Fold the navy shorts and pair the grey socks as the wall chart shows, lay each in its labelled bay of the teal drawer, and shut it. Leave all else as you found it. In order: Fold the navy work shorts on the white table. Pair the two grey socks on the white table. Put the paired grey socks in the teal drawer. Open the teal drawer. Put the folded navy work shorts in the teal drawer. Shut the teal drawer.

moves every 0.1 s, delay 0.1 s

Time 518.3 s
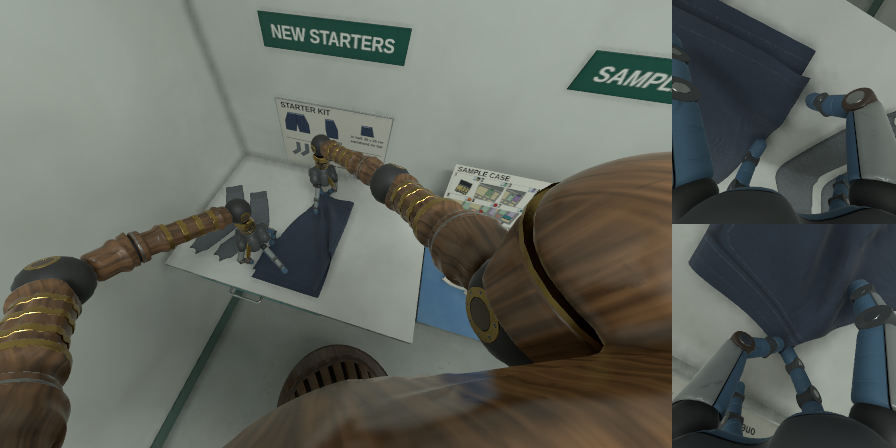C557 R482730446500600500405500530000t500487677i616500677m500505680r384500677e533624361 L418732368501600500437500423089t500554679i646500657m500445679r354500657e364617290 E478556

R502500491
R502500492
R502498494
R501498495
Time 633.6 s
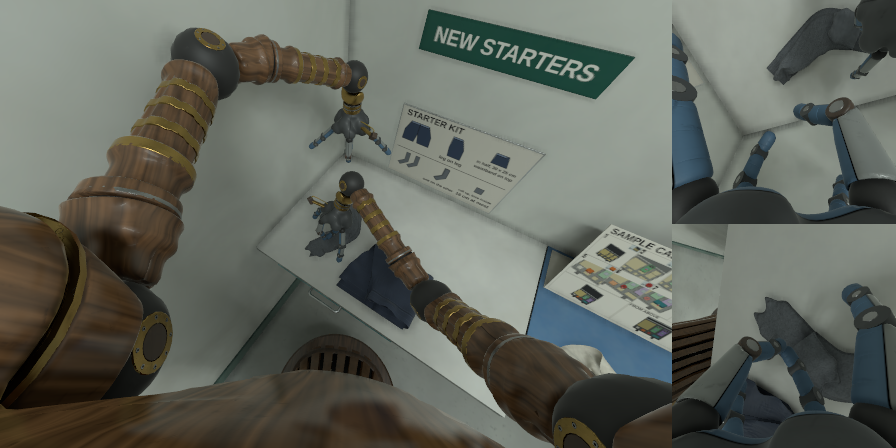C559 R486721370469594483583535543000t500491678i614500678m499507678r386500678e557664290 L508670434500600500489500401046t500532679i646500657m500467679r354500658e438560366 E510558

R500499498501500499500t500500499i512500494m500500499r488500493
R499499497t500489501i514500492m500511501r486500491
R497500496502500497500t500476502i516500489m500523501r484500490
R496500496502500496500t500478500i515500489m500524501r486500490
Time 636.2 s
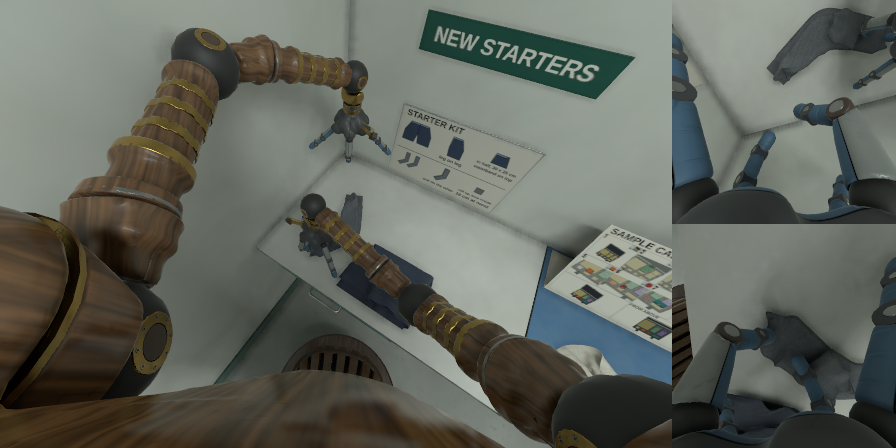C559 R478732365500600500589500546043t500469678i646500658m500531679r354500657e549665288 L508670434500600500489500401046t500532679i646500657m500467679r354500658e438560366 E510558

R500502499
R501502499
R501503499
Rt500500501
Rt500501500i499500501m500498500r501500501
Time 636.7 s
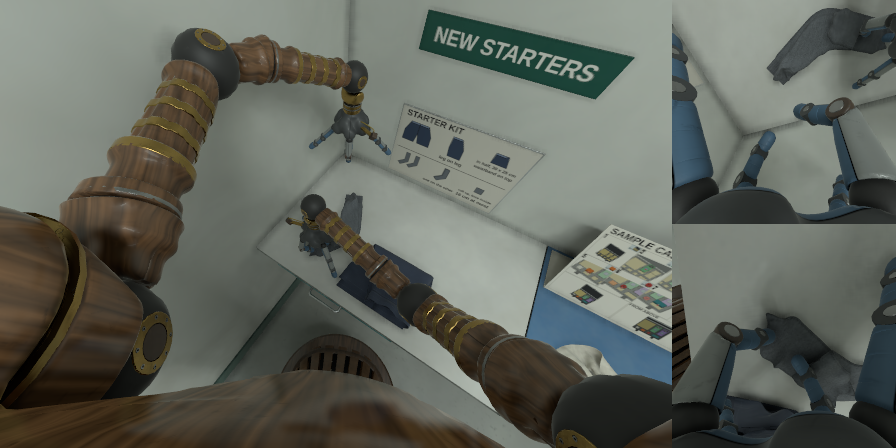C559 R477733365500600501589500546042t500469678i646500658m500531678r354500657e549665288 L508670434500600500489500401046t500532679i646500657m500467679r354500658e438560366 E510558

R501502499t500504498i495500504m500493497r506500505
Rt500506497i493500506m500491496r507500506
Rt500504499i492500506m500494498r508500506
R501500498t500501500i492500506m500498500r508500506
Ri492500506r508500506
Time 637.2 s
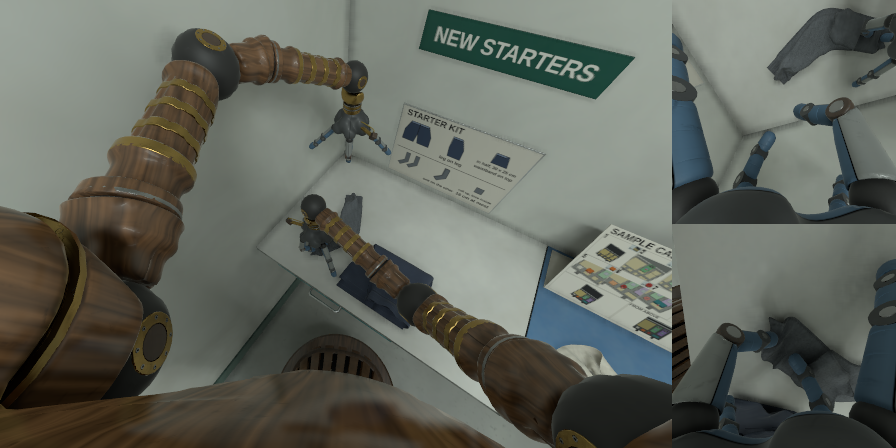C559 R478734365500600500589500546029t500475676i639500663m500523675r361500663e549665288 L508670434500600500489500401046t500532679i646500657m500467679r354500658e438560366 E510558

Rt500499501i492500505m500502501r508500505
Rt500498501i493500504r507500505
Rt500504498i499500501m500494497r502500501
R502501499t500514493i501500500m500480489
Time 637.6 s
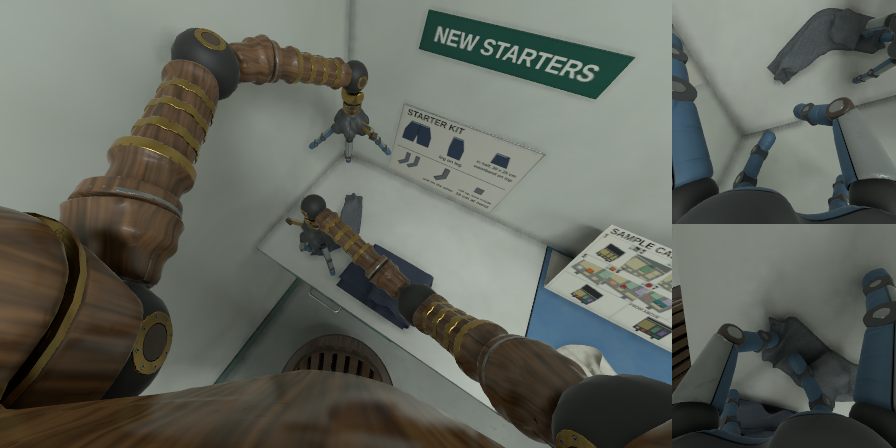C559 R478734365500600500589500546030t500475677i629500670m500524676r370500670e549665288 L508670434500600500489500401046t500532679i646500657m500467679r354500658e438560366 E510558

R503501500t500523487i497500502m500468479r503500502
R503500500t500519489i494500503m500474482r508500504
R502500500t500512493i493500504m500483489r508500505
R502500500i493500504r508500504
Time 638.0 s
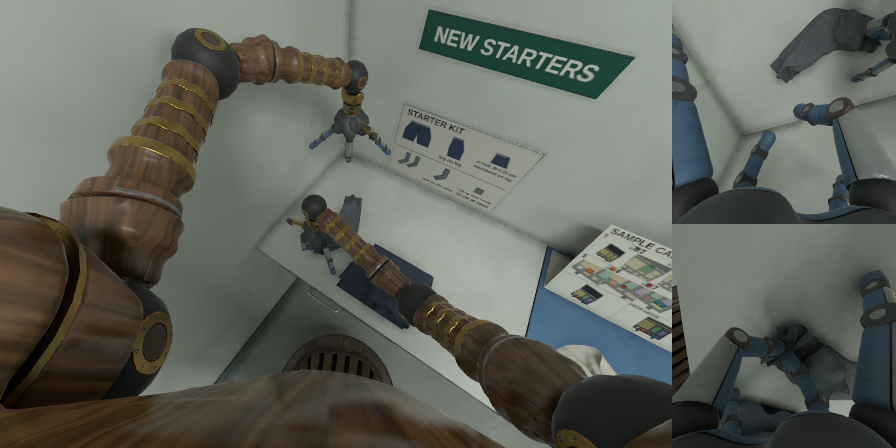C559 R478734365500600500589500546000t500488670i627500672m500507667r374500672e549665287 L508670434500600500489500401046t500532679i646500657m500467679r354500658e438560366 E510558

R502501500t500514492i493500504m500481488r506500503
R503501500t500519490m500479487r505500502
R503501499t500521489m500478486
R503502499t500523487i498500501m500475484
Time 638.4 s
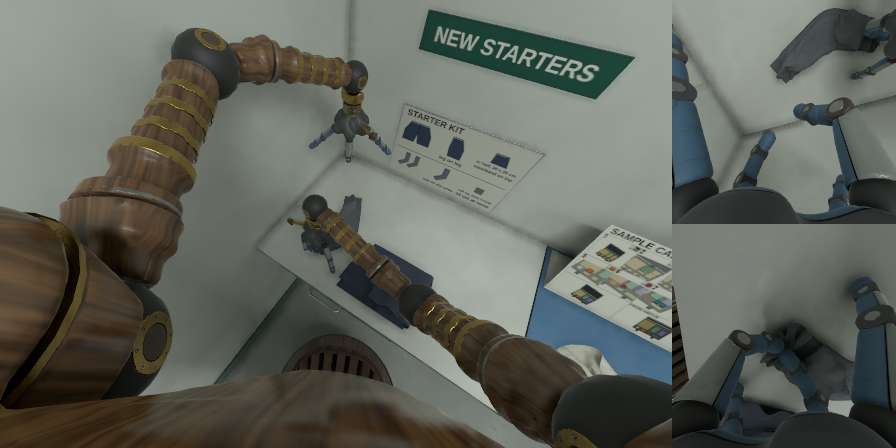C559 R479735366500600500589500546000t500487674i619500676m500505669r382500676e549665288 L508670434500600500489500401046t500532679i646500657m500467679r354500658e438560366 E510558

R503503500t500524486m500473482r501500501
R503503500t500524484m500472480
Rt500525483i499500500m500471478
R503503499r501500500
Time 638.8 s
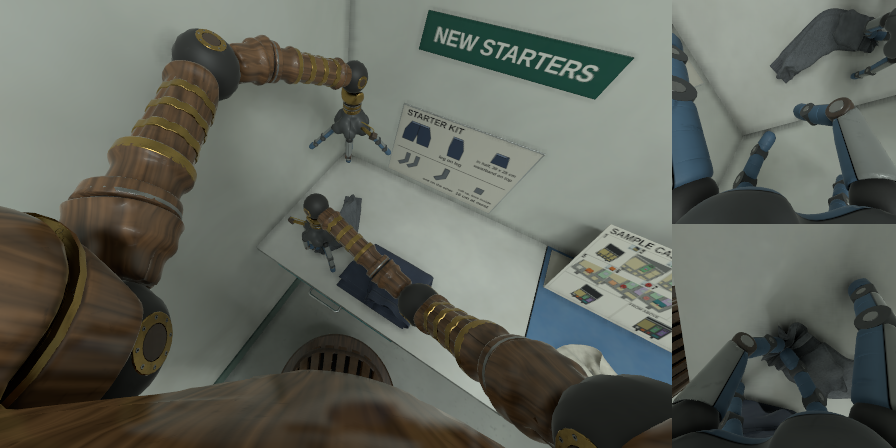C559 R479734366500600500589500546000t500488677i618500677m499506673r384500677e550665288 L508670434500600500489500401046t500532679i646500657m500467679r354500658e438560367 E510558

Rt500525482i499500500
R502502499t500525482i499500500m501470476
hold
hold
hold
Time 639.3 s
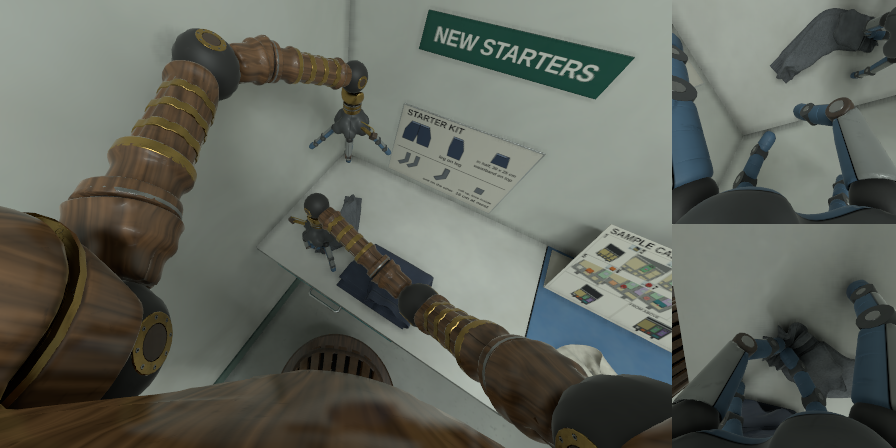C559 R480734366500600500589500546000t500488677i615500677m499506674r385500677e550665288 L508670434500600500489500401046t500532679i646500657m500467679r354500658e438560366 E510558

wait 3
R502498499500500501500
R503496499499500502500
R503492500498500503500
R504488501497500504500
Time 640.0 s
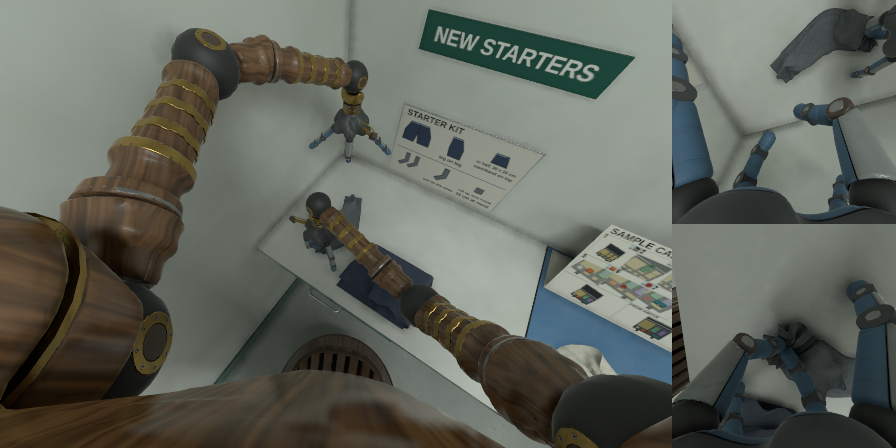C559 R480733366498600499589502546000t500488677i615500677m499506674r385500677e550665287 L508670434500600500489500401046t500532679i646500657m500467679r354500658e438560366 E510558

R506485502497500506500
R507485503496500508500
R508488503495500509500
R509490504495500510500
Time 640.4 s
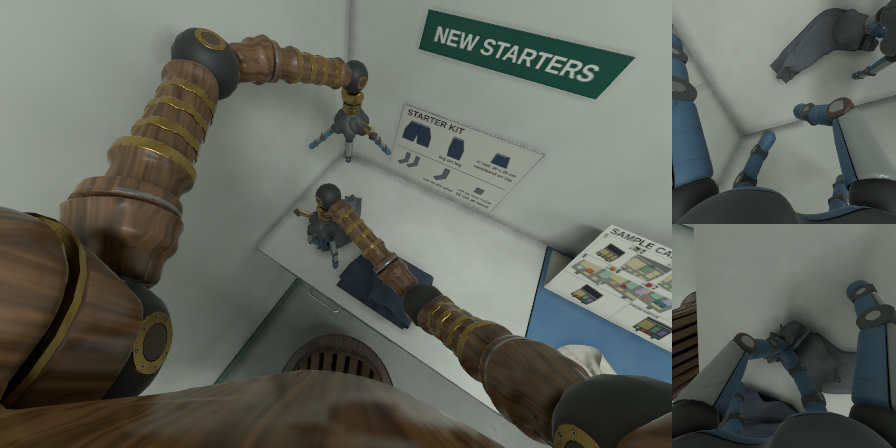C559 R482727367488599494588514545000t500488677i615500677m499506674r385500677e553666287 L508670434500600500489500401046t500532679i646500657m500467679r354500658e438560366 E510558

R511491505494500511500
R512492506494500511500
R511494506495500510500
R509497504496500508500
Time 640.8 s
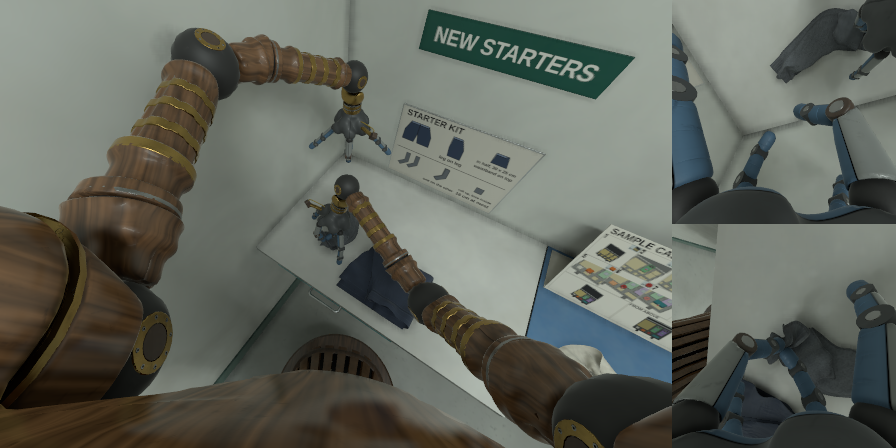C559 R486723370472595485584532543000t500488677i615500677m499505673r385500677e556665288 L508670434500600500489500401046t500532679i646500657m500467679r354500658e438560366 E510558

R507498503497500506500
R505498502498500504500
R503499501499500502500
hold
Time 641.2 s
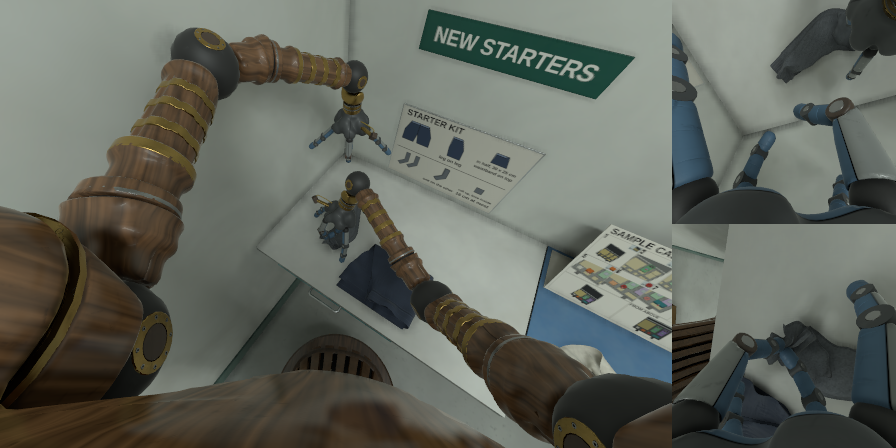C559 R488722371464592481581540542000t500488677i615500677m499505673r385500677e558665289 L508670434500600500489500401046t500532679i646500657m500467679r354500658e438560366 E510558

hold
hold
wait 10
R502499499499500502500
R505499501498500504500
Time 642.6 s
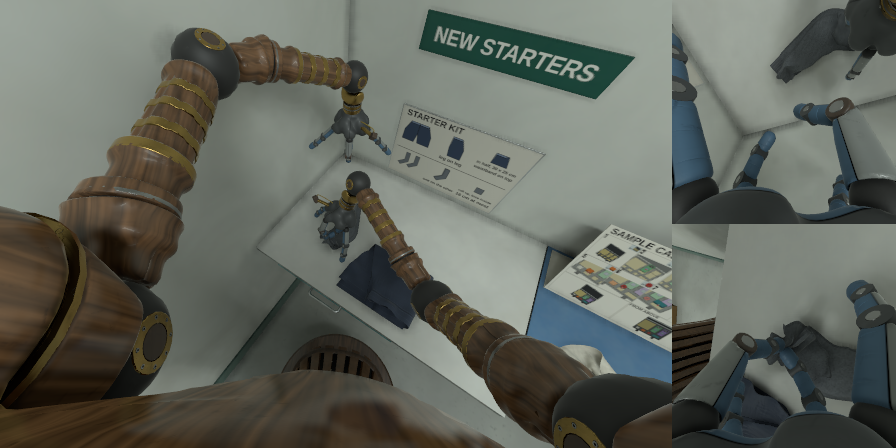C559 R488723371464591481581541542000t500488677i615500677m499505673r385500677e558664289 L508670434500600500489500401046t500532679i646500657m500467679r354500658e438560366 E510558

R508499503498500505500
R509499503497500507500
R511499504495500509500
R513499506495500510500
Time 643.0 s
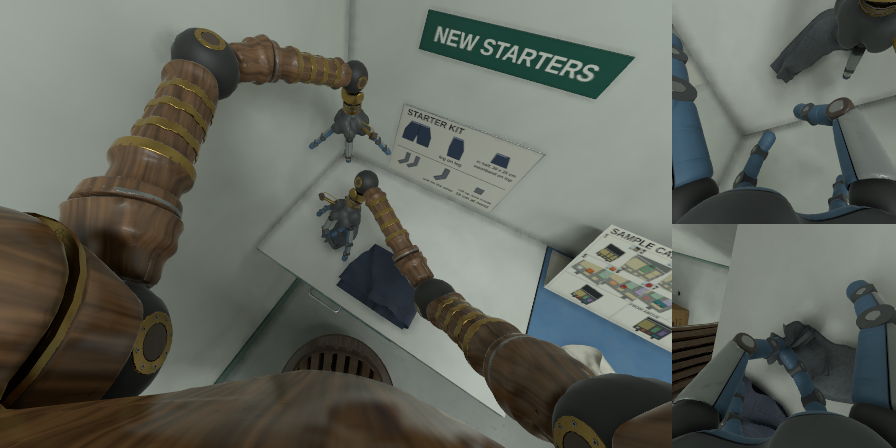C559 R491722372457588478578548540000t500488677i615500677m499505673r385500677e559664290 L508670434500600500489500401046t500532679i646500657m500467679r354500658e438560366 E510558

R514501506495501510500
R514502505495501510500
R512504504496500508500
R510505504497500506500
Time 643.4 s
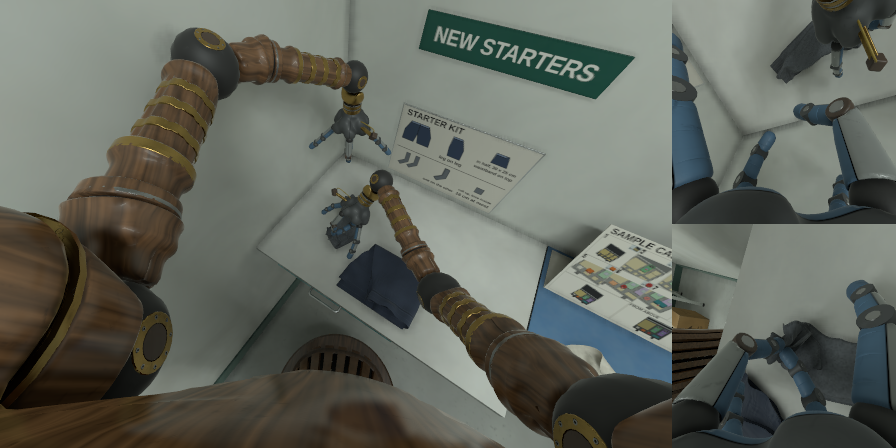C559 R496723375444578471570562535000t500488677i615500677m499505673r385500677e562662294 L508670434500600500489500401046t500532679i646500657m500467679r354500658e438560366 E510558

R507504502498500505500
R505503501499500504500
hold
hold
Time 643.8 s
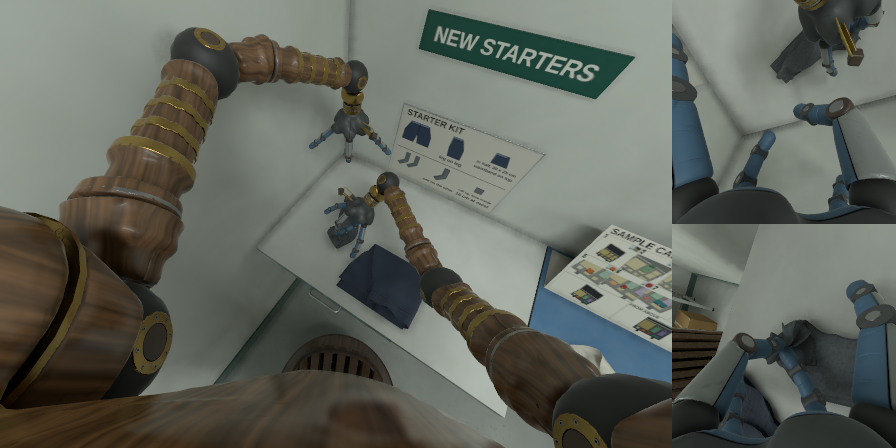C559 R499725377438572469564570533000t500488677i615500677m499505673r385500677e563660296 L508670434500600500489500401046t500532679i646500657m500467679r354500658e438560366 E510558

hold
hold
R501499499
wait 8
R501499499500500499500
R502499500501500498500t500519486i505500498m501478482r495500498
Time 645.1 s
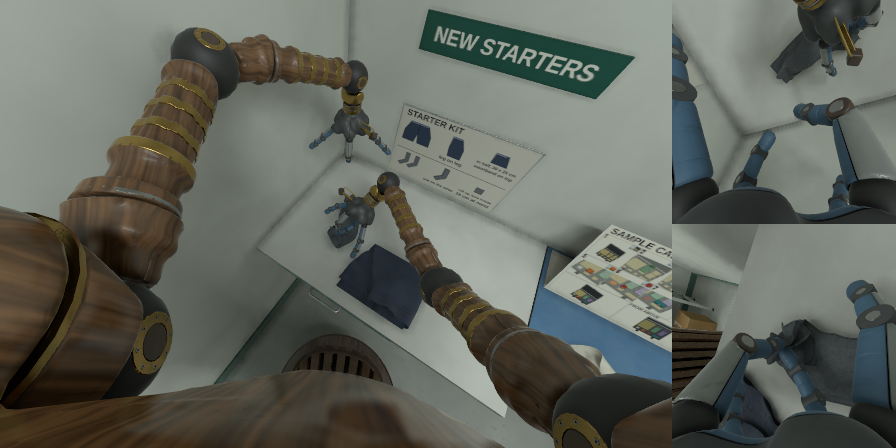C559 R499725377438572469564569533000t500488677i615500677m499505673r385500677e563660297 L508670434500600500489500401046t500532679i646500657m500467679r354500658e438560366 E510558

R503498501502500497500t500500495i517500491m501501496r483500491
R504497501502500496500t500482501i519500489m501524504r481500489
R505496501502500494500t500478503i520500487m501530507r480500487
R506496501503500493500t500480504i517500488m500528507r483500488
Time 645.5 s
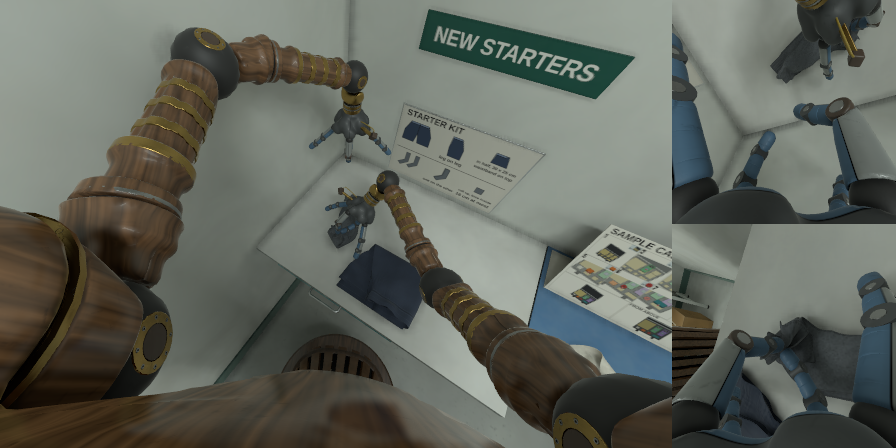C559 R501724378442575470567566534007t500483675i629500670m500510672r371500670e563660296 L508670434500600500489500401046t500532679i646500657m500467679r354500658e438560366 E510558

R505496501504500492500t500492502m500513503
R504496501504500492500m500504501
R503496501504500492500
R503495500505500492500m500499500
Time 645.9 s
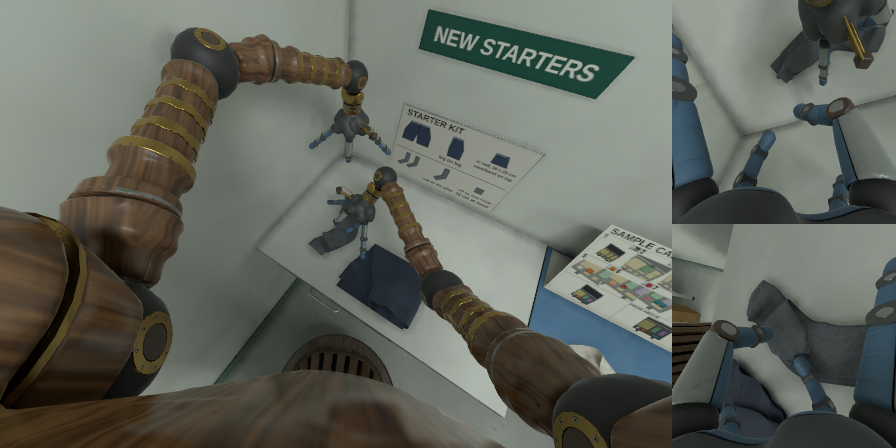C559 R503723379451583474574555537051t500465679i645500659m500536679r355500659e564661295 L508670434500600500489500401046t500532679i646500657m500467679r354500658e438560366 E510558

R503495500504499491500
R503494500504499492500r498500498
R503493501504500493500
R503493500504500493500e503498503
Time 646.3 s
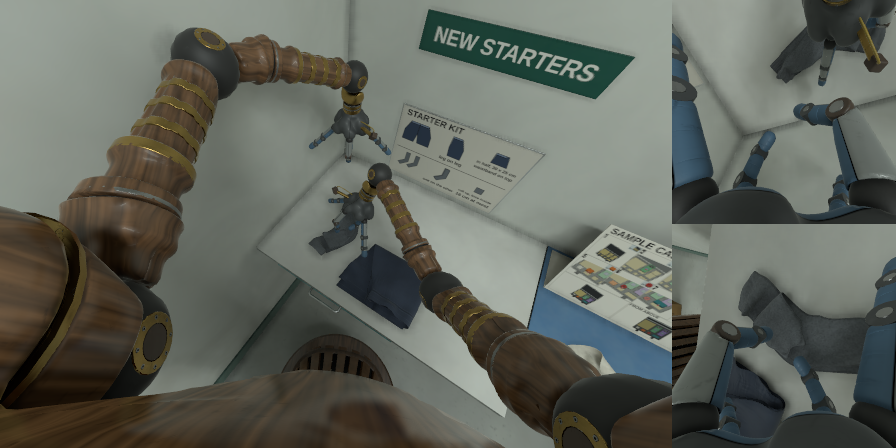C559 R505721380462590480580543541051t500465679i645500659m500535679r356500659e563662294 L508670434500600500489500401046t500532679i646500657m500467679r354500658e438560366 E510558

R502491500504500493500
R502491500503500494500
R501493499502500494500
R501493499502500495500
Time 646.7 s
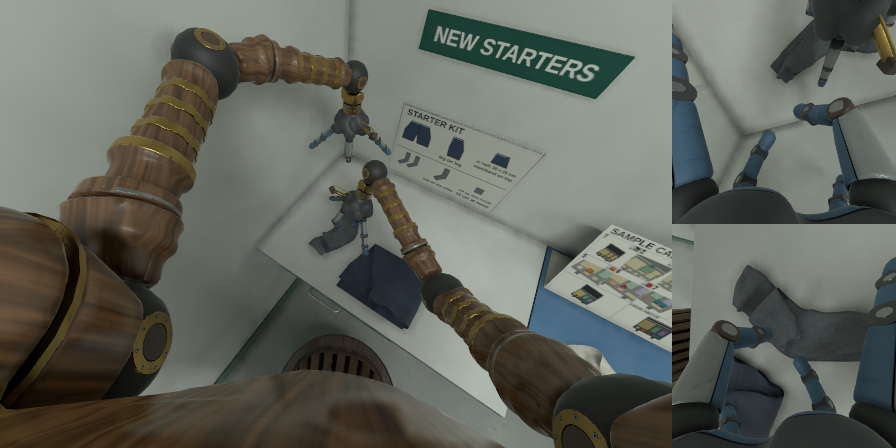C559 R506719381471595485584532543051t500465679i645500659m500535679r356500659e564662293 L508670434500600500489500401046t500532679i646500657m500467679r354500658e438560366 E510558

R501495499502500497500
R501496499501500498500
hold
hold
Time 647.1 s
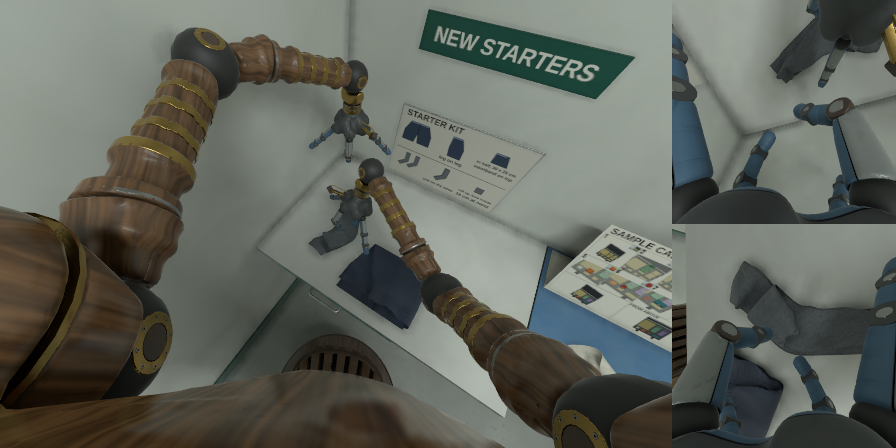C559 R507716381477596488586526543051t500465679i645500659m500535679r356500659e564662293 L508670434500600500489500401046t500532679i646500657m500467679r354500658e438560366 E510558

hold
hold
R498499497501500499500t500504499m500497500r498500498
R495499496501499498500t500504498i501500499m500496498
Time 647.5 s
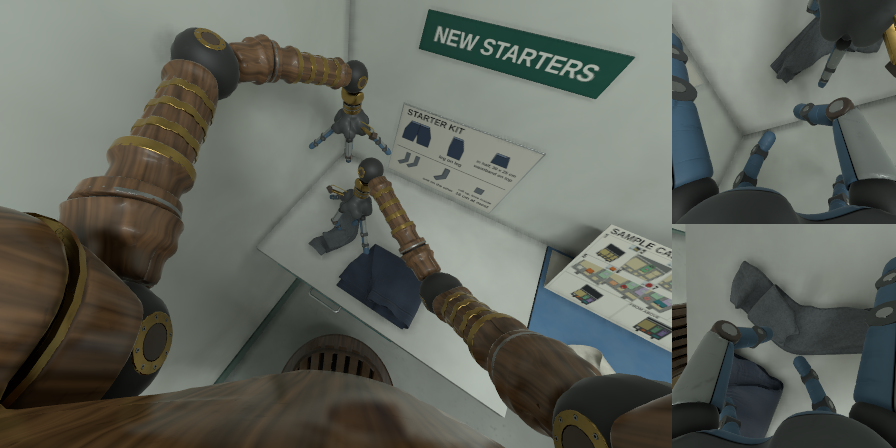C559 R507716381477597488586526544050t500465679i645500659m500535679r356500659e564662293 L508670434500600500489500401046t500532679i646500657m500467679r354500658e438560366 E510558

R492499494501498498500t500511496i498500502m500486494r501500501
R489499493502499498500t500501499i501500499m500497499r498500498
R486499491502499497500t500506498i499500500m500491497r500500499
R484499490502498496500t500497502i502500498m500505503r497500497
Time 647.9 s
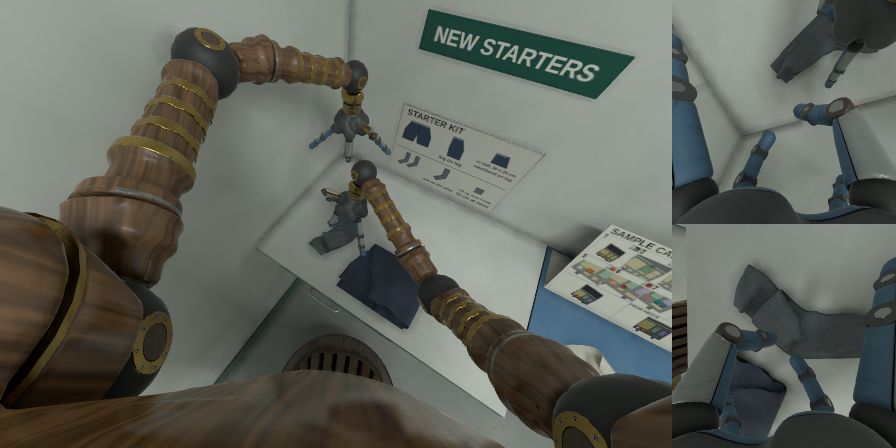C559 R503716378481598490586522546035t500472677i644500660m500526676r357500661e562662292 L508670434500600500489500401046t500532679i646500657m500467679r354500658e438560366 E510558

R484500489503497496500t500501500i502500498m500499500r497500497
R483500489503498496500t500496502i503500497m500506503r497500497
R483500489502498496500i505500496r497500497
R483500489502497496500r497500497
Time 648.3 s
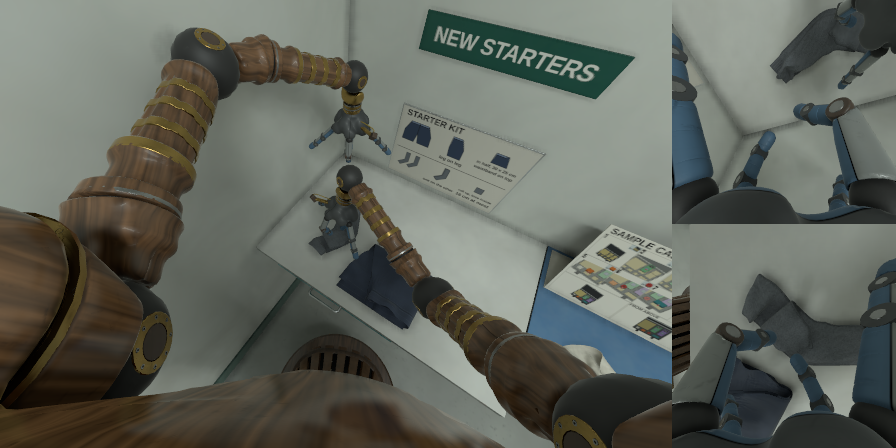C559 R495717374487599493586515549038t500471678i641500662m500528678r360500663e559663291 L508670434500600500489500401046t500532679i646500657m500467679r354500658e438560366 E510558

R484500489503498497500r493500494
R484501489503498497500i504500496
R483502489502498497500r495500496
R482503489502499497500i503500497r497500497
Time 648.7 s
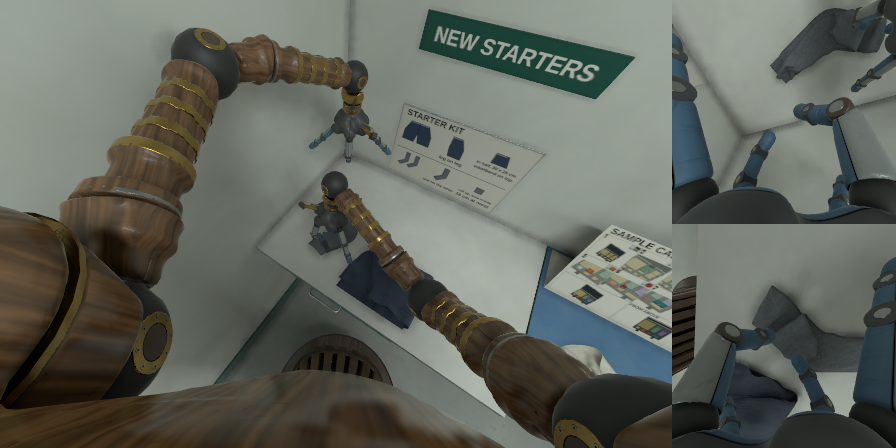C559 R488717370493600496585508553041t500469679i644500660m500530679r356500659e556664290 L508670434500600500489500401046t500532679i646500657m500467679r354500658e438560366 E510558

R482506488502499497500i504500496
R483508488502498497500
R484509489502498497500
R486511491502499498500i503500497
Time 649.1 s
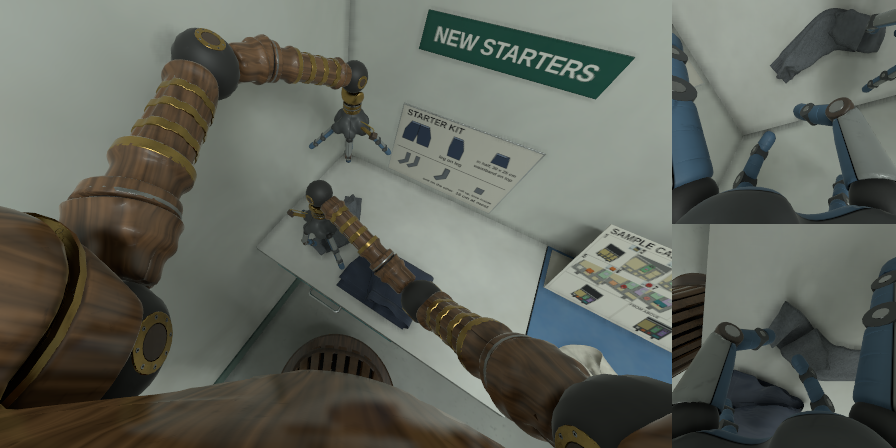C559 R480721366498600499584502555041t500469679i643500660m500530679r354500657e552664289 L508670434500600500489500401046t500532679i646500657m500467679r354500658e438560366 E510558

R490513493502499498500
R494515495e498498503
R496516496501500499500
R498515498i503500497
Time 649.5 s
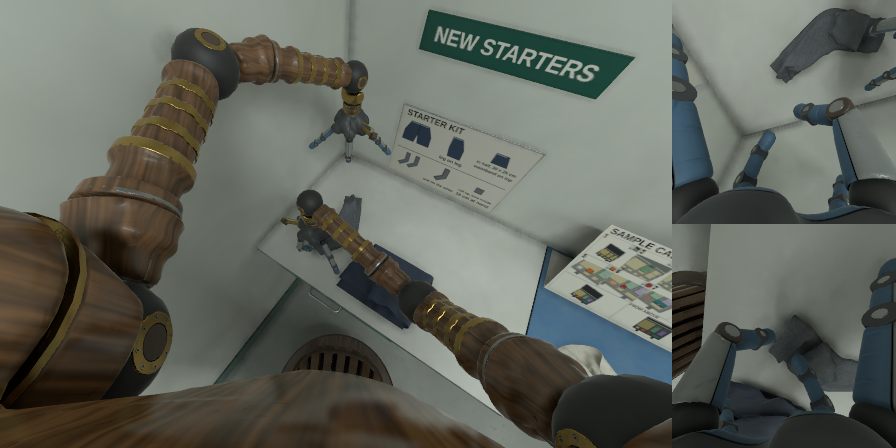C559 R476726363501600500583499556041t500469679i642500661m500530679r354500657e549664289 L508670434500600500489500401046t500532679i646500657m500467679r354500658e438560366 E510558

R498512498
R500508498
R501504498i503500497
hold
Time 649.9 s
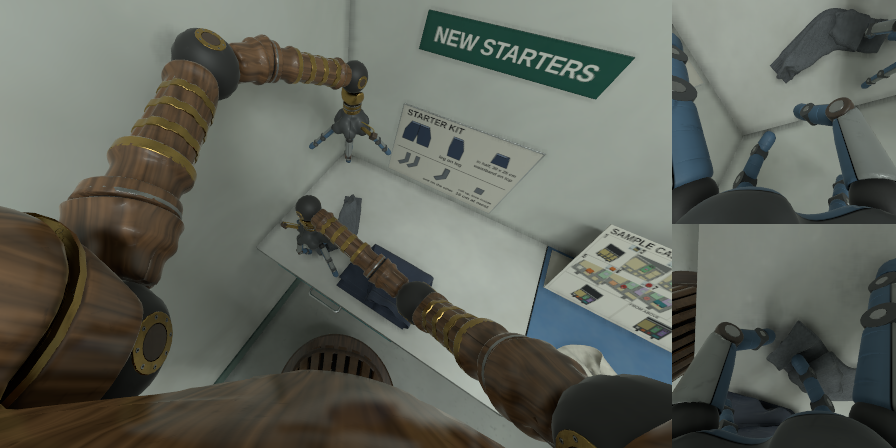C559 R475732363502600501583498555041t500469679i641500662m500530679r354500657e548664289 L508670434500600500489500401046t500532679i646500657m500467679r354500658e438560366 E510558

Ri503500497
Ri503500497
Ri503500497
R501500499i503500497
R501501499
R501501499
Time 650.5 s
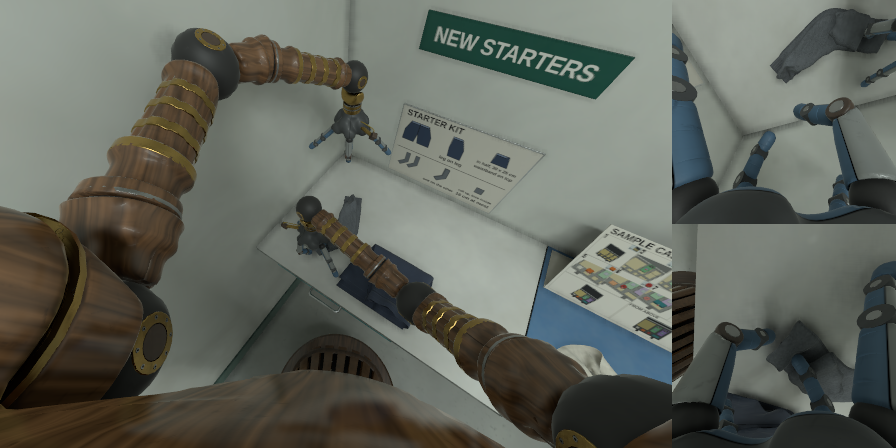C559 R475733363501600501583498555041t500469679i637500665m500530679r354500657e549665288 L508670434500600500489500401046t500532679i646500657m500467679r354500658e438560366 E510558

R501501499
R501502499i506500495
R500502499
R501503499
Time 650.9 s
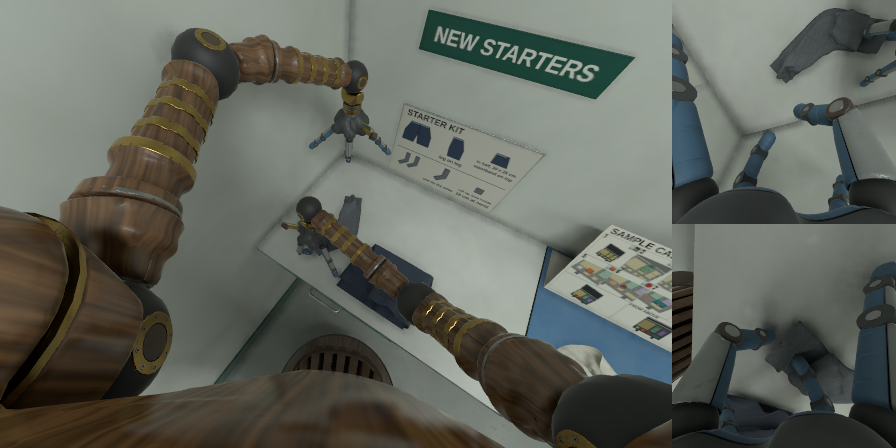C559 R475733363501600501583498555041t500470678i638500665m500530678r354500657e548665288 L508670434500600500489500401046t500532679i646500657m500467679r354500658e438560366 E510558

Ri505500496m500501501
Ri505500496
Ri505500496
Rt500500501i504500496
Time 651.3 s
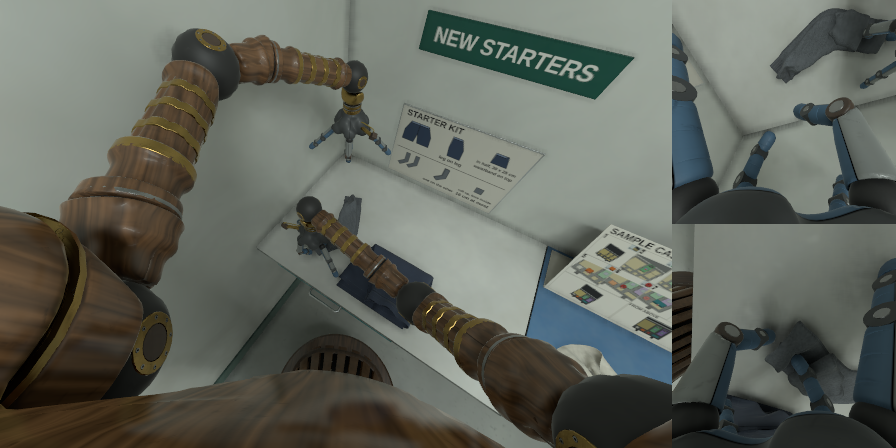C559 R475733363501600501583498555041t500469678i643500660m500530678r354500657e548665289 L508670434500600500489500401046t500532679i646500657m500467679r354500658e438560366 E510558

Rm500502501
Rt500502501m500499501
R502502499t500505500i503500497m500496500
R503502500t500505500
R503502500t500506500m500495500
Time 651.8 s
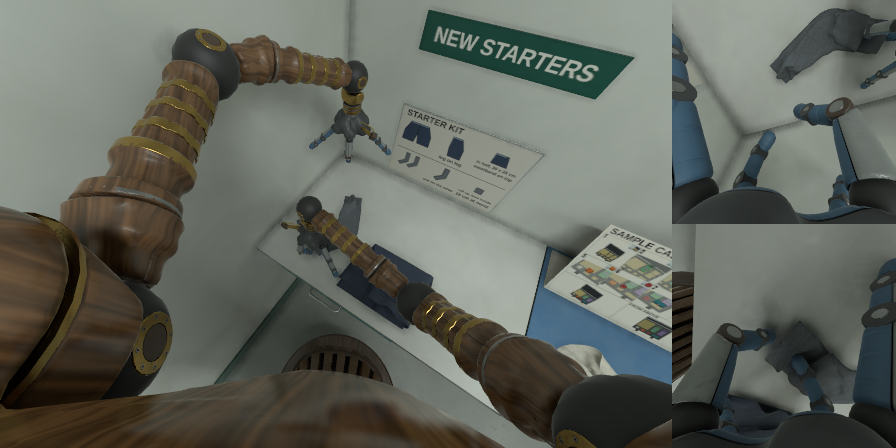C559 R475733363501600501583499556040t500470679i642500661m500530679r354500657e548665289 L508670434500600500489500401046t500532679i646500657m500467679r354500658e438560366 E510558

R504501500t500505500m500496500
R504501500t500505500m501496500
R504501500t500505500m500496501
R504502500t500505500m500496501
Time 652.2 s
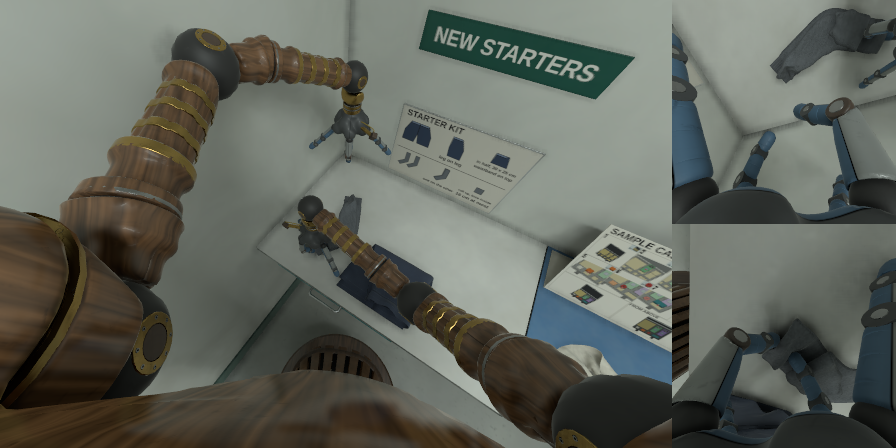C559 R476733364501600501583498555026t500479679i642500661m500524678r354500657e549665288 L508670434500600500489500401046t500532679i646500657m500467679r354500658e438560366 E510558

R503502500t500505500m500496500
R503501500t500505500m500495500
R503502500t500505500
R503502501t500505500m500496500
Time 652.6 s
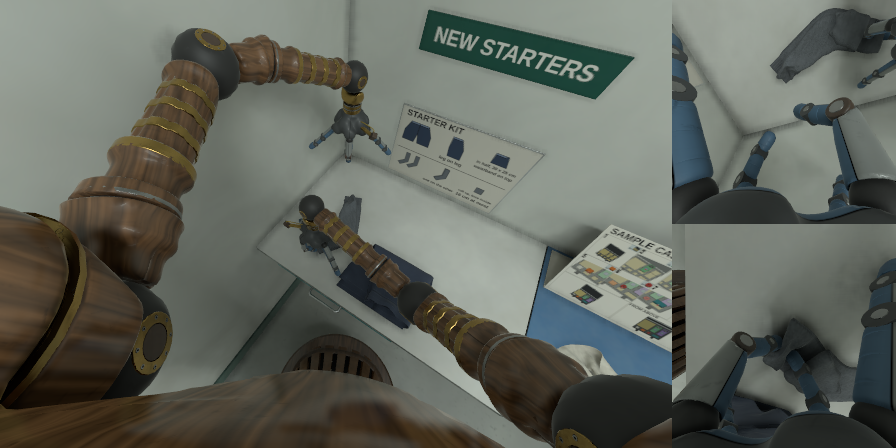C559 R477733365501600501583498555014t500485679i642500661m500518679r354500657e549665289 L508670434500600500489500401046t500532679i646500657m500467679r354500658e438560366 E510558

R503502500t500505500m500496500
R503501499t500505500m501496501
Rt500505500m501496501
R501502499t500506500m500495500
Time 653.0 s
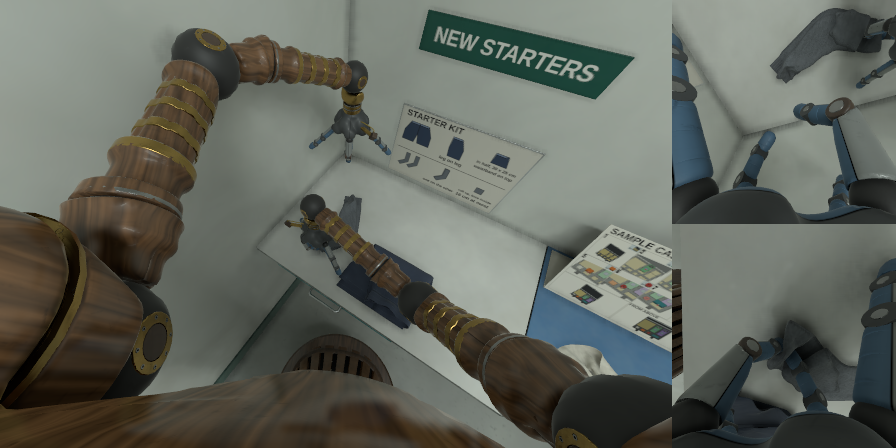C559 R478733365501600501583498555003t500491679i642500661m500513679r354500657e550665289 L508670434500600500489500401046t500532679i646500657m500467679r354500658e438560366 E510558

Rt500507500m500498499
Rt500515491i502500498m501481489r504500503
R501503499t500526481i499500501m501465475r507500506
R502502499t500533474i495500504m501454463r508500506
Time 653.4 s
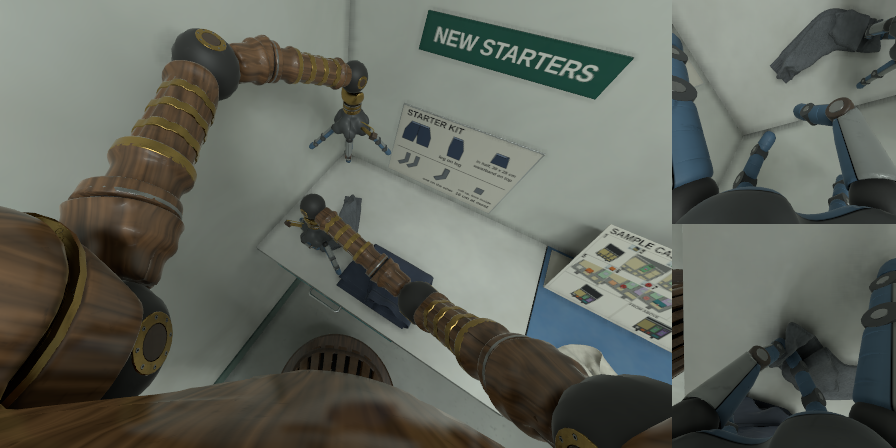C559 R478733366501600501583498556001t500493682i642500662m499514681r355500658e550665289 L508670434500600500489500401046t500532679i646500657m500467679r354500658e438560367 E510558

Ri493500505r508500506
Rt500533475i492500506r508500506
Ri492500506r508500505
Ri492500505r508500505
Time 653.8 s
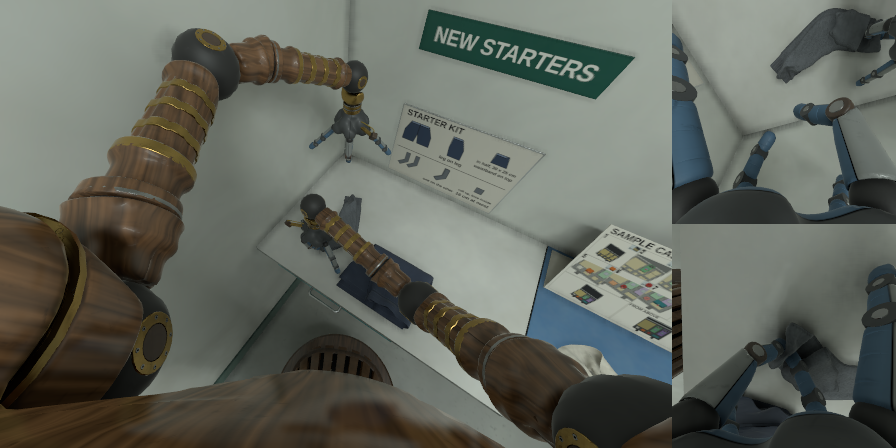C559 R478733365501600501583498555000t500493681i634500667m499512680r365500666e550665289 L508670434500600500489500401046t500532679i646500657m500467679r354500658e438560366 E510558

Ri496500502r508500505
R501499499i499500501r508500505
R501497499500500501500i496500502r508500504
R502495499499500502500r509500504
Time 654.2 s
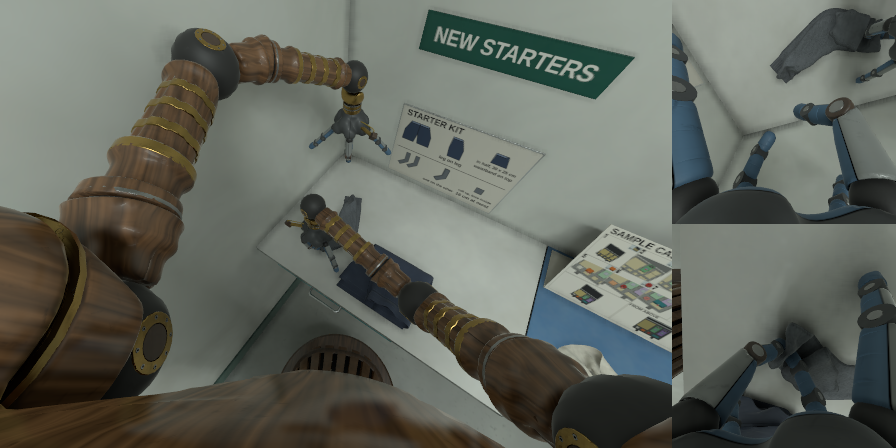C559 R478733365501600501583498555000t500493680i627500672m500512680r373500671e550665289 L508670434500600500489500401046t500532679i646500657m500467679r354500658e438560366 E510558

R504492500498500503500i498500501r507500504
R505489502497500504500i497500501
R506487503497500504500i497500502
R507487503496500505500i496500502
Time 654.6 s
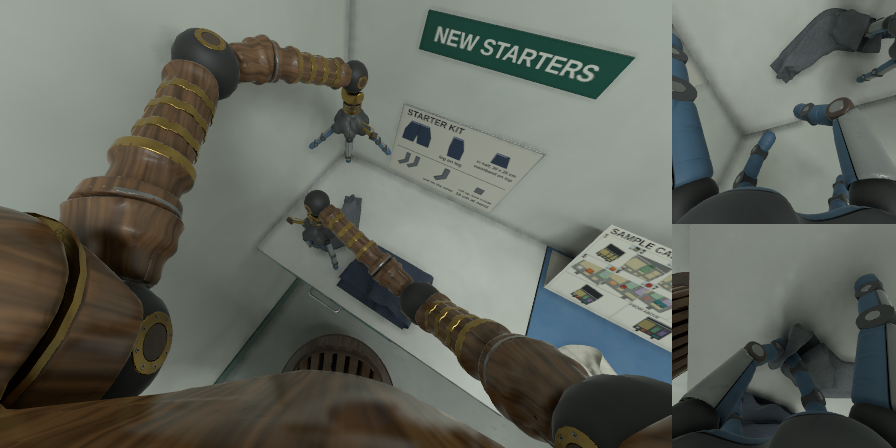C559 R479730366497600498583503555000t500493681i623500674m499512680r383500677e551665289 L508670434500600500489500401046t500532679i646500657m500467679r354500658e438560366 E510558

R508488504495499506500i497500501
R509489506495499507500i499500500
R511490507495499508500i498500500
R512491506495499508500i497500501
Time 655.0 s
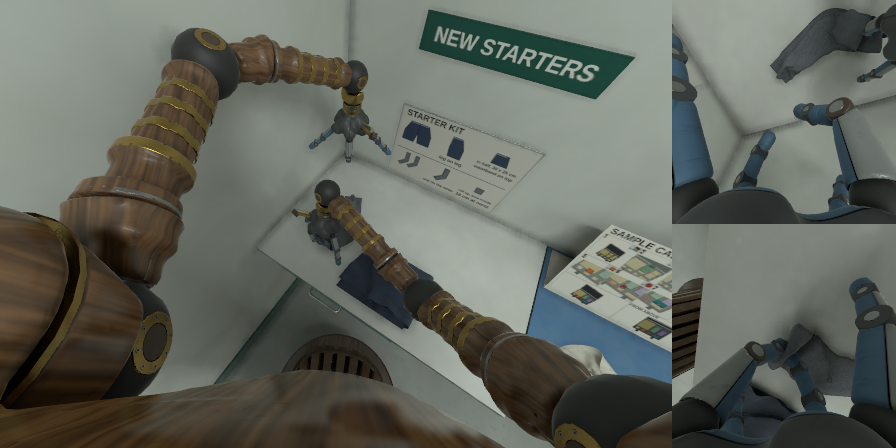C559 R482725368488599492582514556000t500493681i619500676m499512680r384500677e553664290 L508670434500600500489500401046t500532679i646500657m500467679r354500658e438560366 E510558

R512492507495499507500
R513493508495499507500i498500501
R512495508495498508500
R512498508495498508500
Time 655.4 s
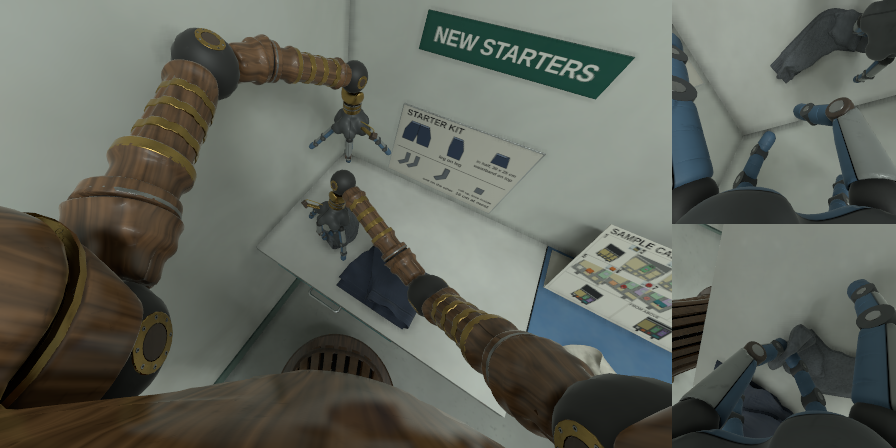C559 R487721371477596484578528555000t500492681i616500677m499512680r384500677e556662293 L508670434500600500489500401046t500532679i646500657m500467679r354500658e438560366 E510558

R513499508495499507500
R513500508494498507500
R512500508494498507500
R512500508495498507500
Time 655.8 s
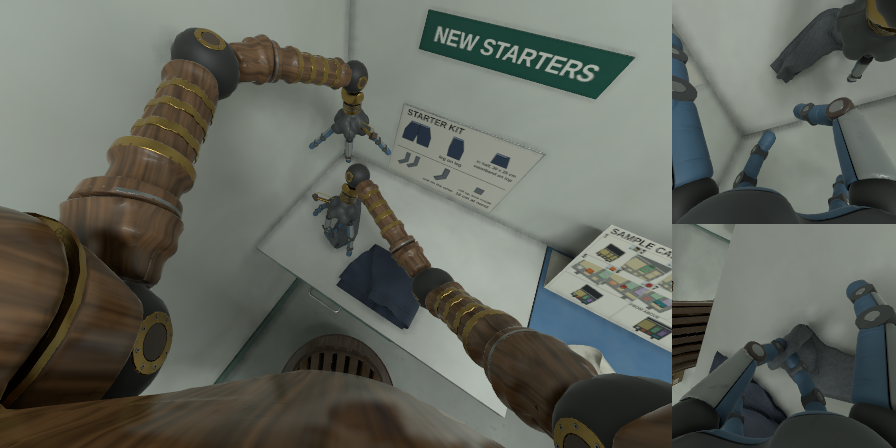C559 R492721375467591475573541555000t500492681i615500677m499512679r384500677e559659297 L508670434500600500489500401046t500532679i646500657m500467679r354500658e438560366 E510558

R512501508495498507500
R512501509495498507500
R512502508495497507500
R512503508495497506500
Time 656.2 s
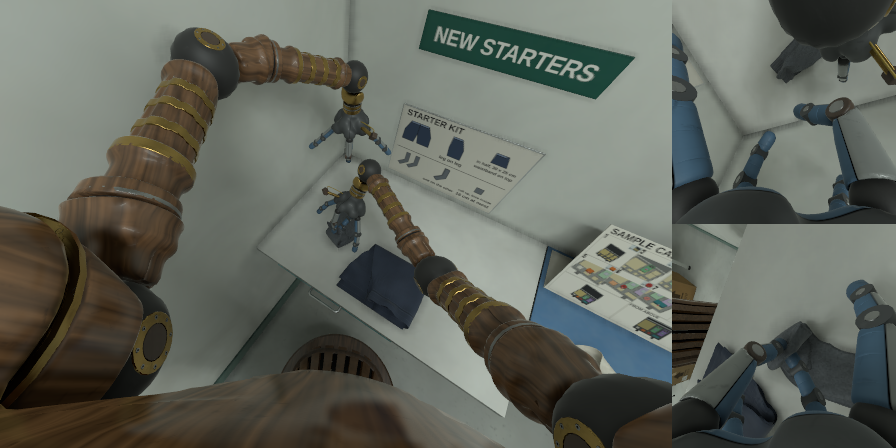C559 R496721379459585466566553553000t500492681i615500677m499512679r384500677e560655303 L508670434500600500489500401046t500532679i646500657m500467679r354500658e438560366 E510558

R512504509496498506500
R512505509496498505500
R511505507496498504500
R508503505497498504500
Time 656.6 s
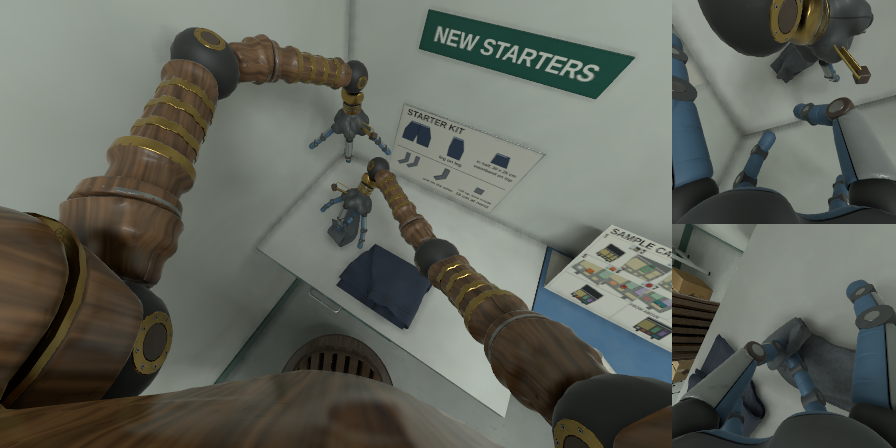C559 R501723383453578459559562551000t500492681i615500677m499512679r384500677e559646312 L508670434500600500489500401046t500532679i646500657m500467679r354500658e438560366 E510558

R506503503498498503500
R505501501
R503500499500500500500
hold
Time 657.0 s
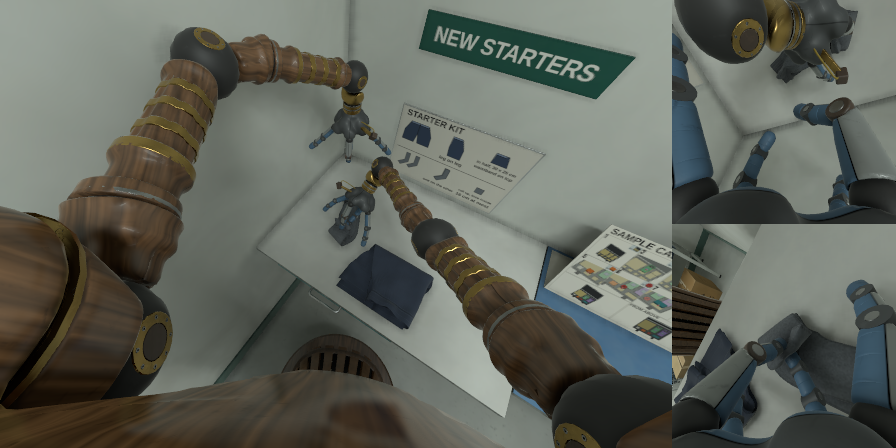C559 R504725385450573454554568550000t500492681i615500677m499511679r384500677e556638320 L508670434500600500489500401046t500532679i646500657m500467679r354500658e438560366 E510558

hold
hold
hold
hold
R501498496
